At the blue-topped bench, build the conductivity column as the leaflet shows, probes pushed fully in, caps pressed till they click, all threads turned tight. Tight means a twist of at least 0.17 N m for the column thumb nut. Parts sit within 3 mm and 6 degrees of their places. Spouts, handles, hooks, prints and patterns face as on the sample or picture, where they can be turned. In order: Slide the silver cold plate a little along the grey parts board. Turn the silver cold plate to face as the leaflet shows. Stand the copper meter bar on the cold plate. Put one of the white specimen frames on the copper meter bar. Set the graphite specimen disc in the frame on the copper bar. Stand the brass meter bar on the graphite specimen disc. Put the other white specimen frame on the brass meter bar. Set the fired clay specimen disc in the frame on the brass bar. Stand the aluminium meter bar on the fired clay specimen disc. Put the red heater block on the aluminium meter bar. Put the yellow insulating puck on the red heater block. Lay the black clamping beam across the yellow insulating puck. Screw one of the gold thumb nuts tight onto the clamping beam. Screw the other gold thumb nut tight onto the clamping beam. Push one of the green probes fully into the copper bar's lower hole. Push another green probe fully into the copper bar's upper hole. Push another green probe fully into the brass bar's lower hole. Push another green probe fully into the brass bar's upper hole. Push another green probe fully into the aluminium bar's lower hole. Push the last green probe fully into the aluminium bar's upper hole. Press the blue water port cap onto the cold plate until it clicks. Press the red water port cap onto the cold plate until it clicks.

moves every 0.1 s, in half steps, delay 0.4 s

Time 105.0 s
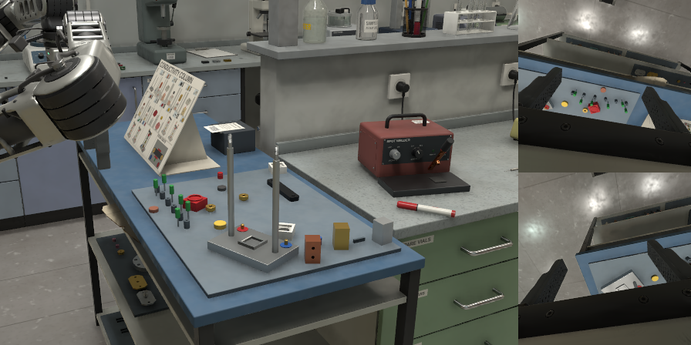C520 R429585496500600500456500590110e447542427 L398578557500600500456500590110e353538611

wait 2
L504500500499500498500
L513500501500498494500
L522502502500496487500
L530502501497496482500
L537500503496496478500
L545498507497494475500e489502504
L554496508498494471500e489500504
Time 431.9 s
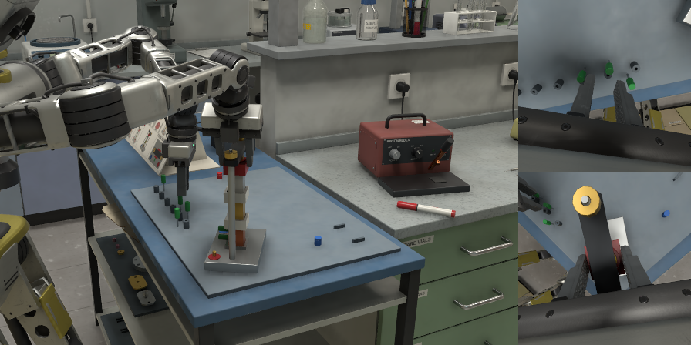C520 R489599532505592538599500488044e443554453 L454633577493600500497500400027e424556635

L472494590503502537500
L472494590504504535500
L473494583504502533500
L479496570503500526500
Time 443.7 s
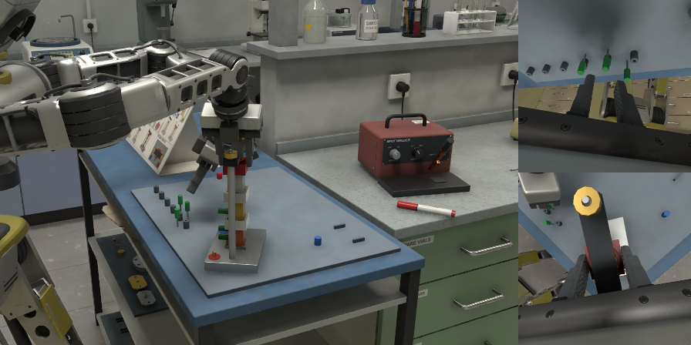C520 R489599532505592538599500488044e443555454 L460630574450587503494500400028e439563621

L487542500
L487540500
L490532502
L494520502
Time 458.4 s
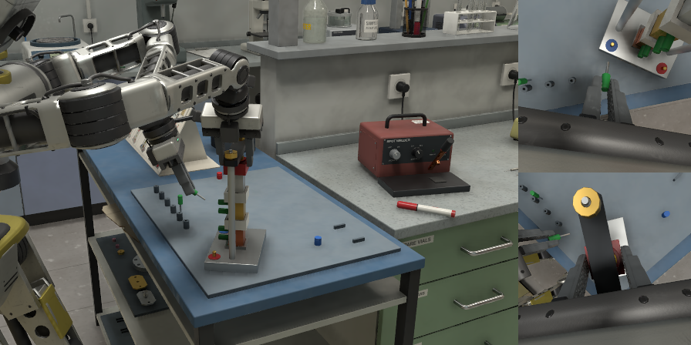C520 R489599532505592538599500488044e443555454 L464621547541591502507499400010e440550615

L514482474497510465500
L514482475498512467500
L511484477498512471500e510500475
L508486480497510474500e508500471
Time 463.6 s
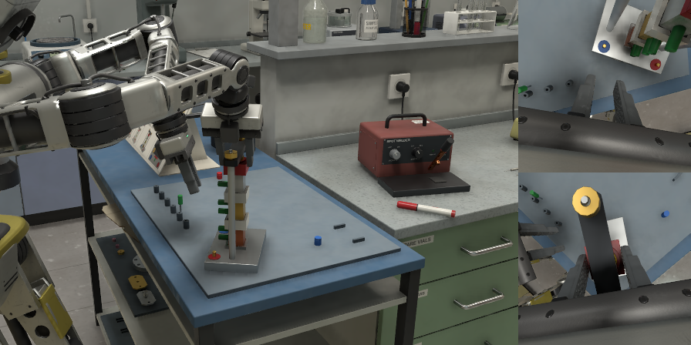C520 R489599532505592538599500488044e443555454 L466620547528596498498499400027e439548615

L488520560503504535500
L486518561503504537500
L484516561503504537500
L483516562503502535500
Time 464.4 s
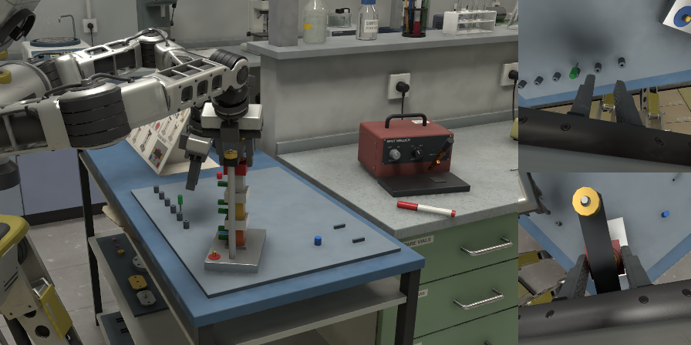C520 R489599532505592538599500488044e443555454 L460627572474597501494500400027e433557627

L490504519502500512500
L496502508500500506500
hold
hold
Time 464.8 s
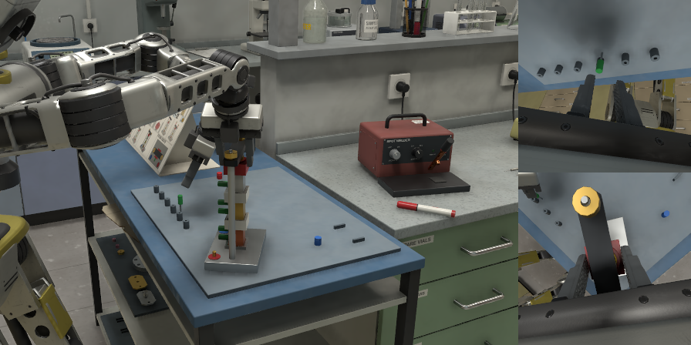C520 R489599532505592538599500488044e443555454 L456630582454589503494500400027e432559628

hold
L497510499
L494520500
L489532500500502500500
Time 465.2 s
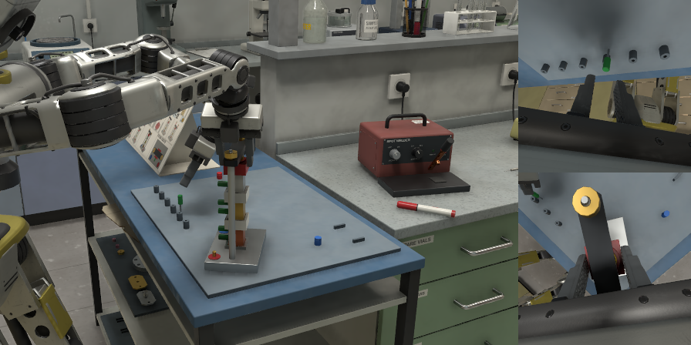C520 R489599532505592538599500488044e443555454 L455630584450586503494500400027e432560628

L485538501
L487538500
L490532502
L494520500
L498512501
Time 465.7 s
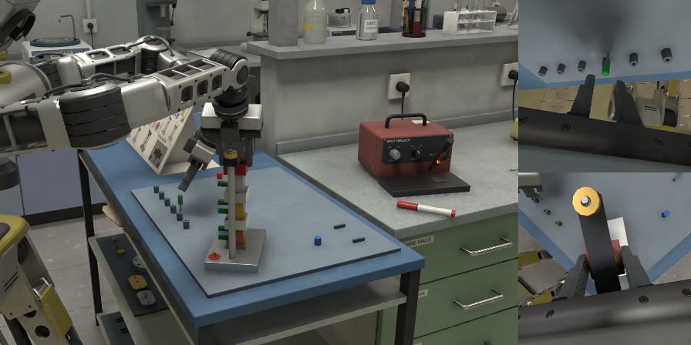C520 R489599532505592538599500488044e443555454 L453634584450586503494500400027e432562629

L500506500
hold
hold
L502500499500500500480
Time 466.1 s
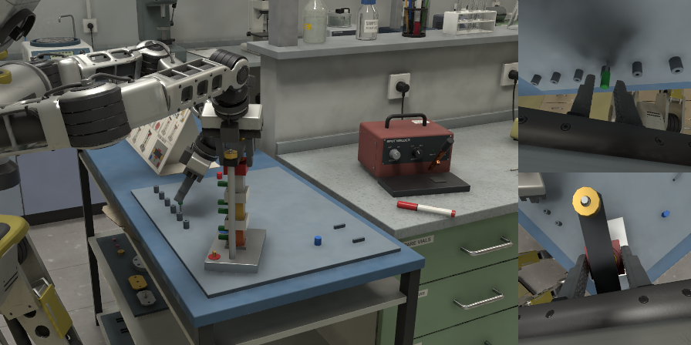C520 R489599532505592538599500488044e443555454 L451640584450586504493500400027e432565629

hold
hold
hold
L500500500500500500496
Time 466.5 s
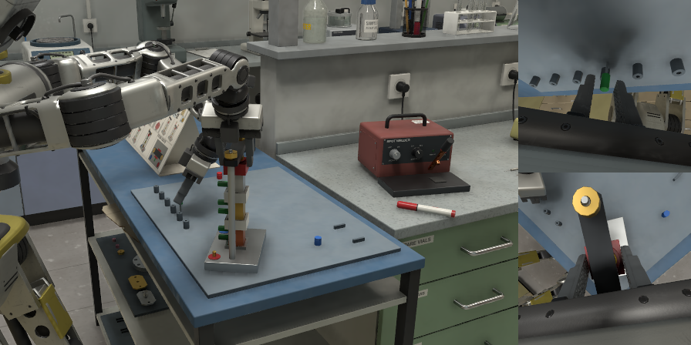C520 R489599532505592538599500488044e443555454 L451641584450587504493500400027e432565629

hold
hold
hold
L502496499
L502488499
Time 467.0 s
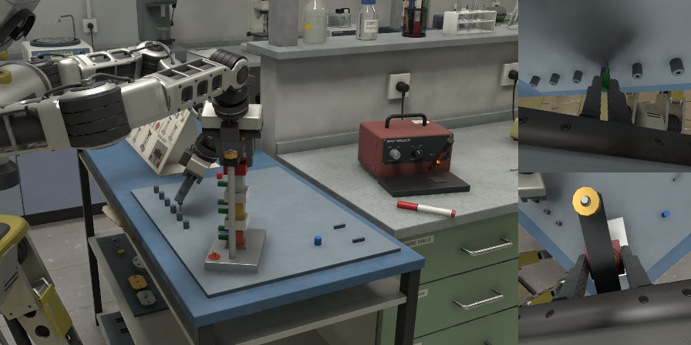C520 R489599532505592538599500488044e443555454 L451641584450587504493500400010e432565629

L502476499499500498500
L503466497500500496500
L506460487499500492500
L511456477498500484500e491472505
L515456467497498475500e489468506
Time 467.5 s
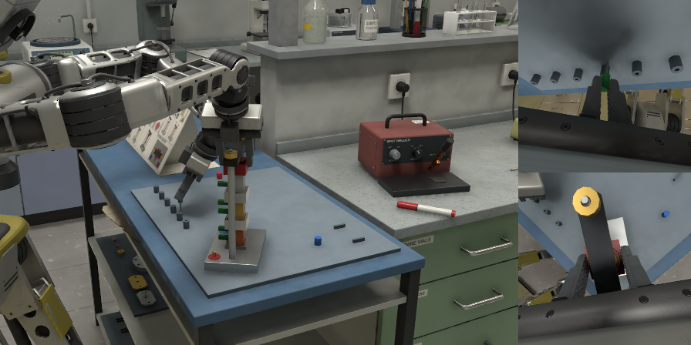C520 R489599532505592538599500488044e443555454 L451639584450587504493500400010e432564629

L519456459497498469500
L521460454498498467500
L523464453497498465500
L523466453497498465500
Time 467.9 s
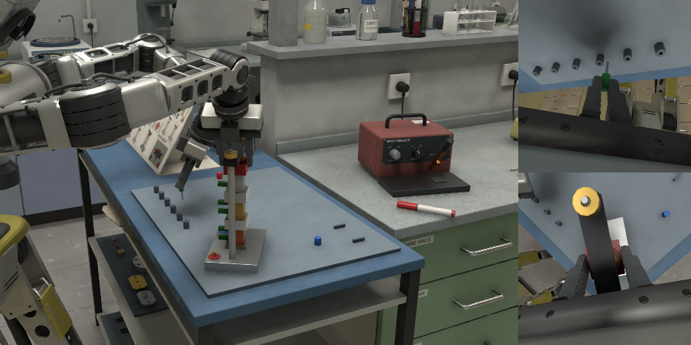C520 R489599532505592538599500488044e443554454 L453630580459591503493500400010e430560630

L523466453497500465500
L521468454497500463500
L519472454495498463500
L519474454496498465500
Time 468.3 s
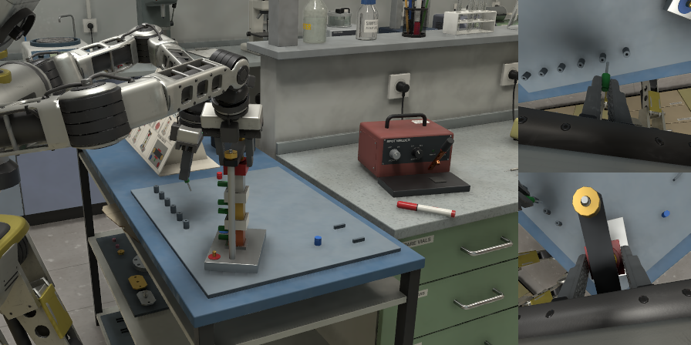C520 R489599532505592538599500488044e443554454 L457621570484599501495500400010e429554630

L521474458497500465500e509472478
L521476458499500464500
L518478461497500465500
L516482462497502465500
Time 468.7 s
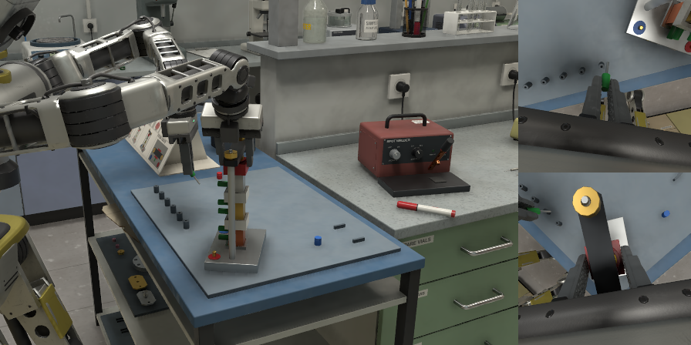C520 R489599532505592538599500488044e443554454 L461615560511599499496499400010e430550628

L516482462497502465500
L514484463497502465500
L515486465497502463500
L513492467497502463500
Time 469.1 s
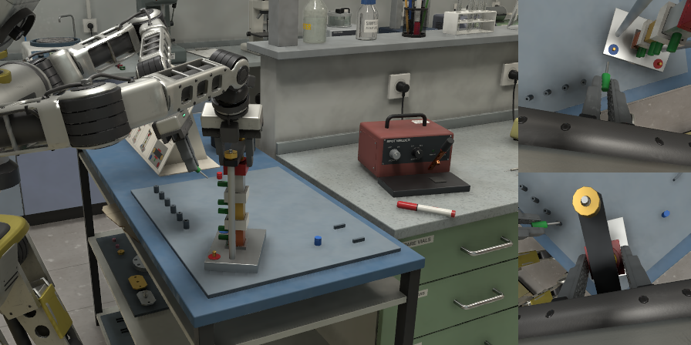C520 R489599532505592538599500488044e443554454 L465610552537593498496499400010e433544623

L512494468497504465500e523496457
L512498468497504465500e526502454
L512500470496504465500e525506452
L510504471496504467500e527514453
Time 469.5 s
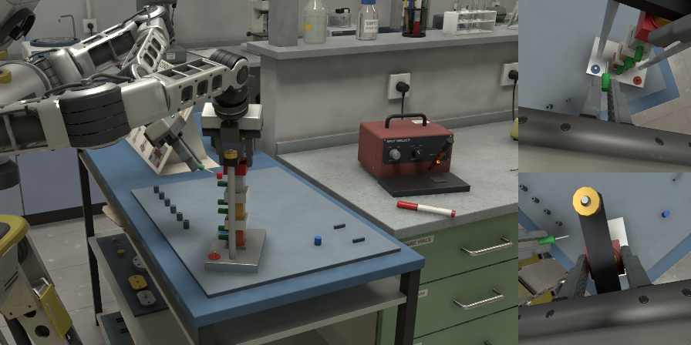C520 R489599532505592538599500488044e443554454 L468606544561579496494499400010e437542616

L508504476496504472500e523518457
L504506483497504482500
L503504490498502490500
L502502495500500494500
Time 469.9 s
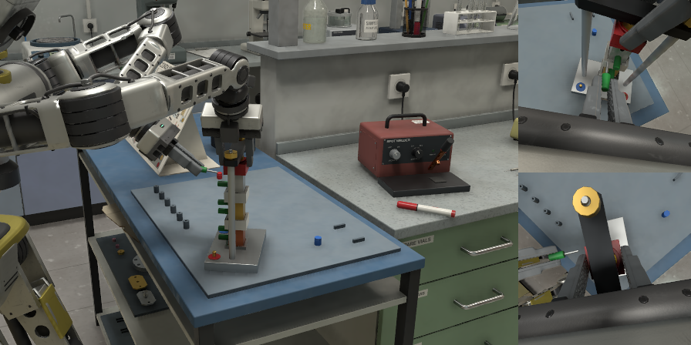C520 R489599532505592538599500488044e443554454 L471606537579561492491499400010e442543607

hold
hold
hold
L506500500
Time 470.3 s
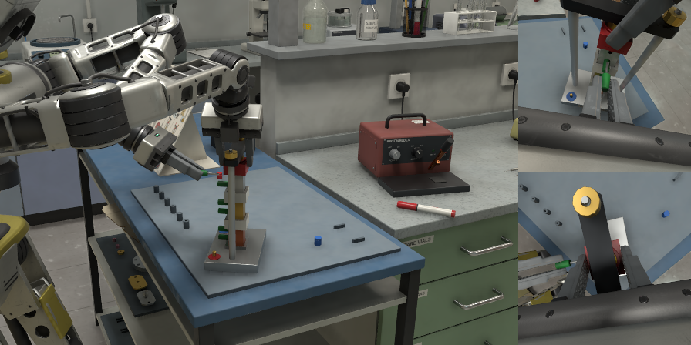C520 R489599532505592538599500488044e443555454 L471607534586550489489498401010e446546600

L510500498
R497512499 L516500498499502503500
L521500499
L521500499
L520500497
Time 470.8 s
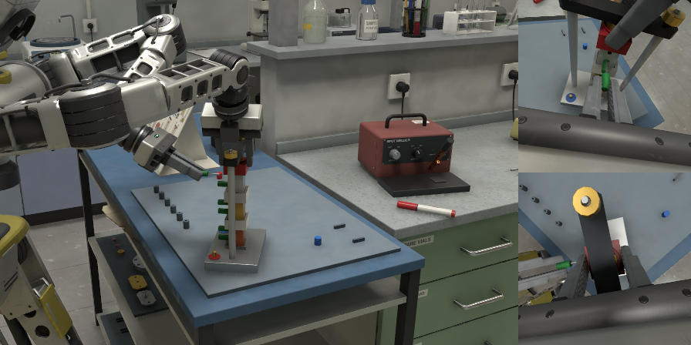C520 R489599532505592538599500488044e443555454 L472607534586550490489499401010e446546599

L520500497
L520500497
L523500498
L525500497
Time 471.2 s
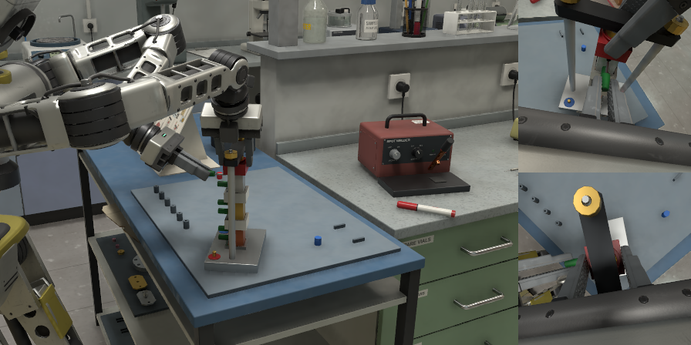C520 R489599532505592538599500488044e443554453 L475606533586551489488498401010e445546601

L523500498e499496498
L519500499
L515500499
L513500500
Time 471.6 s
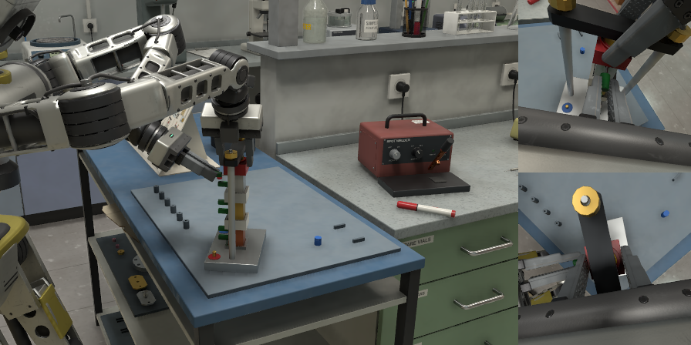C520 R489599532505592538599500488044e443555453 L479607533585551488488498401010e445546602

hold
hold
L505500502500498500526
hold
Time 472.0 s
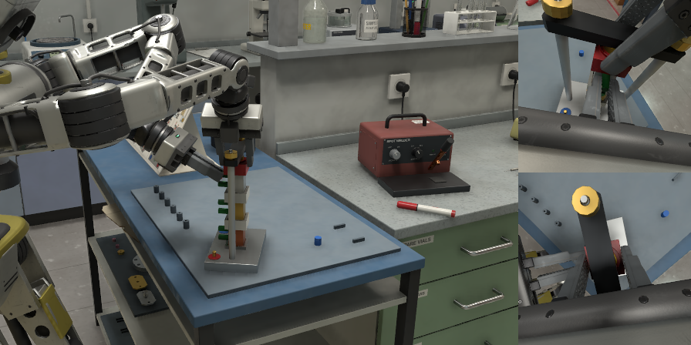C520 R489599531505592538599500488044e443555453 L482607532585551488488498401010e445546602

L504500499
hold
hold
L494502502
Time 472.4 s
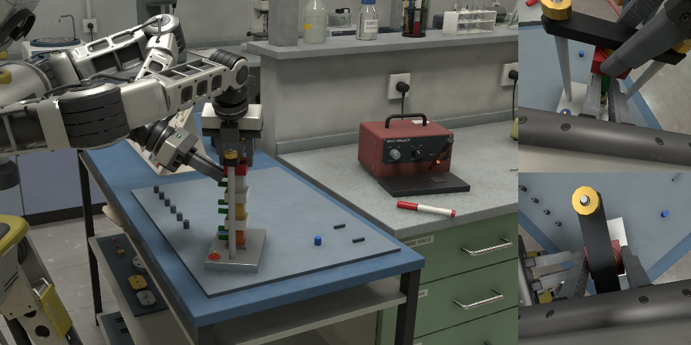C520 R489599532505592538599500488044e443555453 L483607532585551489488498401025e445546602

L488502502
L480502503
L470502505
L461506504
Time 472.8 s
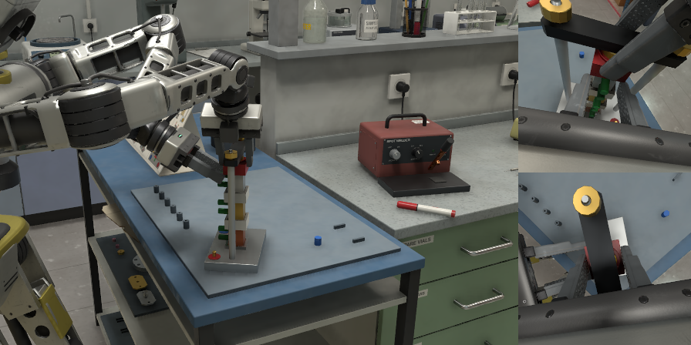C520 R489599532505592538599500488044e443554453 L483606532585551489489498401036e445546602

L459508505e504500488
L467510504
L478508504
L490506502500500500500
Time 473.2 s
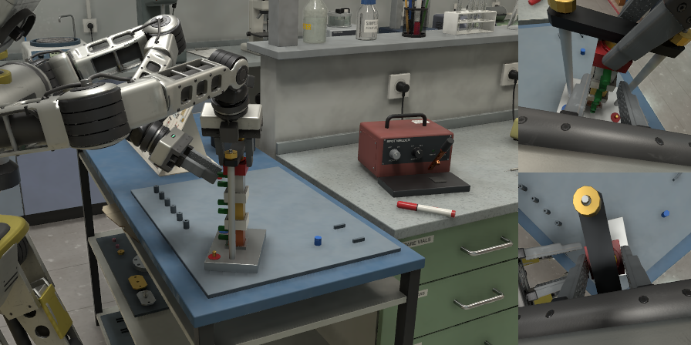C520 R489599532505592538599500488044e443554453 L478607533585551489489498401036e445546602

L498502501
hold
hold
R498506501 L505492507
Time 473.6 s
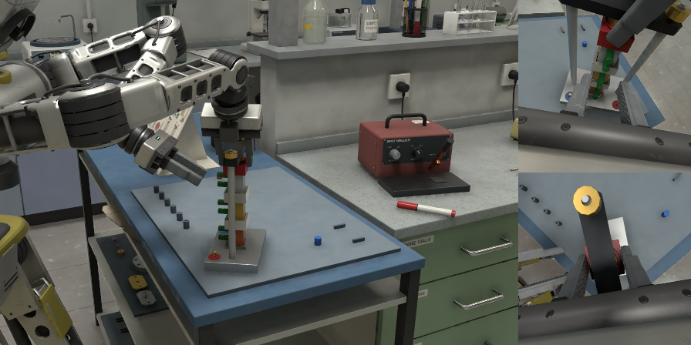C520 R489599532505592538599500488044e443554453 L471608534585551489489498401036e446547600

R498500501498498501514 L509480514501498502500
L517460528500494504500
R500498500 L526444541500492506500e460462560
R500492500 L535432555501496508500e441460582
